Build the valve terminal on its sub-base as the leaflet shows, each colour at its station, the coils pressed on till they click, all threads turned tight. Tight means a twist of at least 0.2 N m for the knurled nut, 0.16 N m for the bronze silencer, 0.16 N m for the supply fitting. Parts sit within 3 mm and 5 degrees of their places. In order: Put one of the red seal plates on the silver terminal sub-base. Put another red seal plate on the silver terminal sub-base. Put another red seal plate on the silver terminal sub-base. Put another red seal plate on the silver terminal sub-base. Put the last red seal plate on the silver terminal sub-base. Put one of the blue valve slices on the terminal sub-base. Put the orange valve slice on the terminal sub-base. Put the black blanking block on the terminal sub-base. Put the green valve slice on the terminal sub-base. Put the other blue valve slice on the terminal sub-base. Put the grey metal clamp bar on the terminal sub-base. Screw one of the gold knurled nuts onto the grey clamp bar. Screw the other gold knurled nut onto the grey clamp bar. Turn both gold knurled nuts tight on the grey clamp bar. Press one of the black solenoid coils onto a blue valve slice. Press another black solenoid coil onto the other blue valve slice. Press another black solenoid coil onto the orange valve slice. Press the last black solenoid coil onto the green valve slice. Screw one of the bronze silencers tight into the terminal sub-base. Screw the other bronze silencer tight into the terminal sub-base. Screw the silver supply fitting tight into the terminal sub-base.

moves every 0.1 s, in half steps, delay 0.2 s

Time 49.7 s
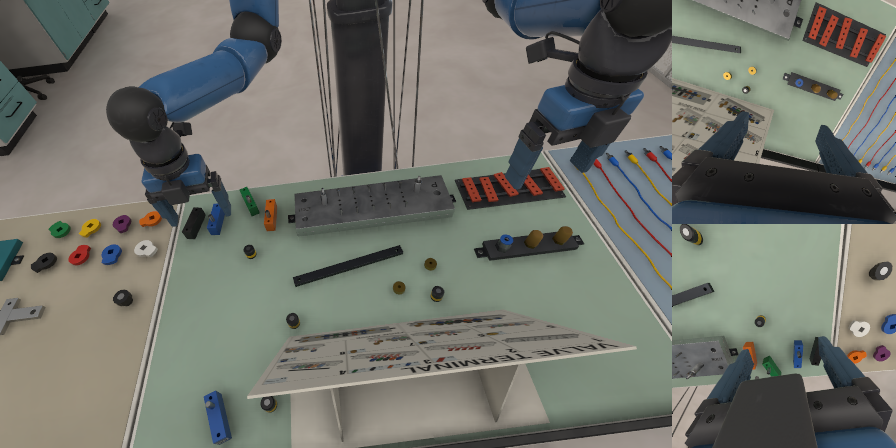C554 R425628351500600500402500482094e454579425 L570596337500600500596500527094e571561412

L503586581500436500500
L503588581500432500500
L502588579500432500500
L502586579500430500500
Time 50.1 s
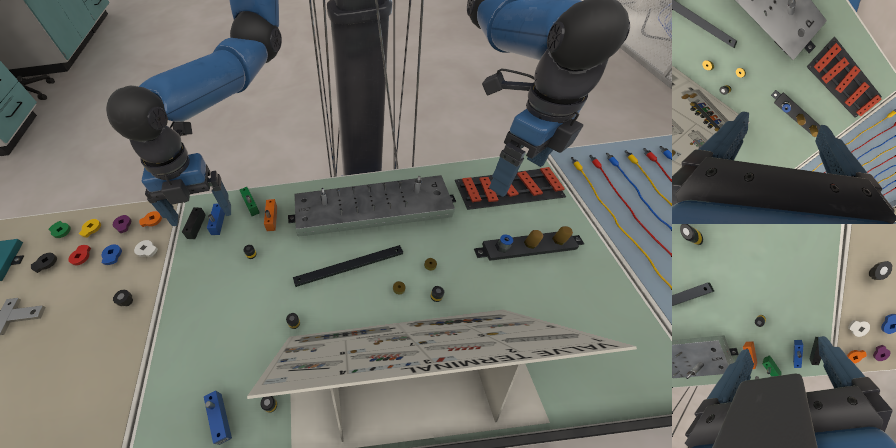C554 R425628351500600500402500482094e454579425 L570615354500600500575500566094e571574429

L502586579500430500500
L502586579500432500500
L502586579500438500500
L501580575500446500500
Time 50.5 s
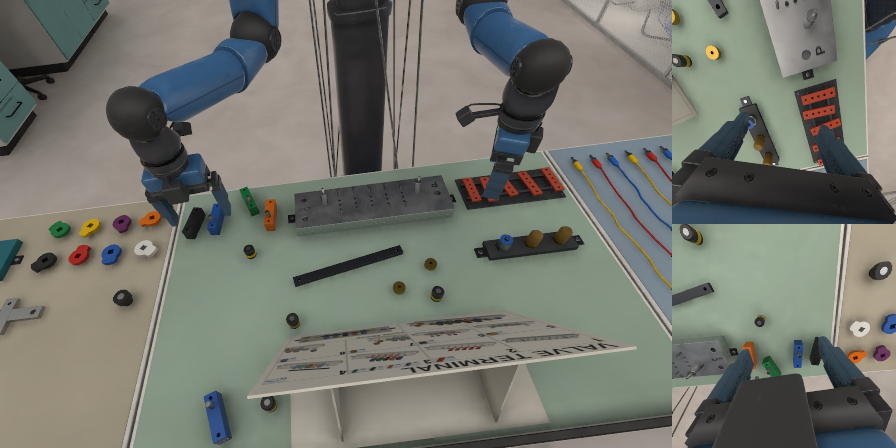C554 R425628351500600500402500482094e454579425 L571634371500600500531500595094e572581449

L502572565500456500500
L501558546500470500500
L500542527500482500500
L501526512
